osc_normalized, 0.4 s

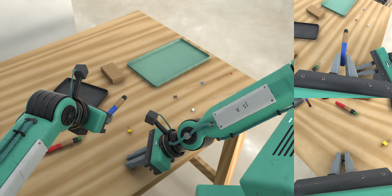R 300 306 16, 8 76 -65, 100 -9 1, 10. L 349 374 134, 62 -34 -71, -48 -88 0, 13. Camera -198 248 706, 73 2 -68, 3 -100 0

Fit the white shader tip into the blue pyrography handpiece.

[0.000, -0.001, 0.026, 0.011, 0.004, 0.000, 1.00, 0.000, 0.000, 0.000, 0.000, 0.000, 0.000, 1.00]
